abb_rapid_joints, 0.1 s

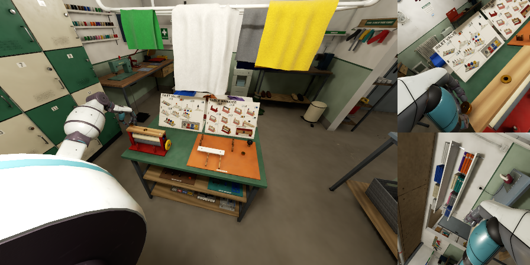R joints -28 20 50 136 53 -12 87, 396 -560 412, 91 39 15, 39 -92 4, 119, tips 21 -14 152, 30 130 154, 6 130 155. L joints 11 56 41 66 64 -75 -38, 460 936 192, 0 1 -100, -99 -11 0, 17, tips 17 -38 151, 30 -87 155, 6 -65 150. Torso joints 540. Base. Head 37 39. Camera 132 55 750, 62 47 -63, 61 -79 0
T_ROB_R: MoveAbsJ [-28.5,20.0,49.6,135.7,52.6,-11.7,86.9], vmax, fine, tool0;
T_ROB_R: g_MoveTo 119.0;
T_ROB_R: Set_thumb [21.3,-13.6,151.9];
T_ROB_R: Set_index [29.9,129.6,153.6];
T_ROB_R: Set_middle [5.8,130.2,154.5];
T_ROB_L: MoveAbsJ [11.5,56.4,41.3,66.3,63.9,-74.9,-37.5], vmax, fine, tool0;
T_ROB_L: g_MoveTo 17.0;
T_ROB_L: Set_thumb [16.7,-38.3,151.0];
T_ROB_L: Set_index [29.6,-86.9,154.8];
T_ROB_L: Set_middle [6.1,-64.5,150.0];
Set_torso [540.0];
Set_base [0.0,0.0,0.0];
Set_head [37.4,38.9];

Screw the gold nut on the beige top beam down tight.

T_ROB_R: Set_thumb [21.2,-13.5,151.9];
T_ROB_L: MoveAbsJ [11.5,56.3,41.0,66.6,63.9,-75.3,-37.0], vmax, fine, tool0;
T_ROB_L: g_MoveTo 39.0;
T_ROB_L: Set_thumb [20.3,-31.5,153.1];
T_ROB_L: Set_index [29.6,-90.6,154.4];
T_ROB_L: Set_middle [7.1,-92.0,153.4];
Set_base [0.1,-0.1,-0.1];
Set_head [37.3,38.9];
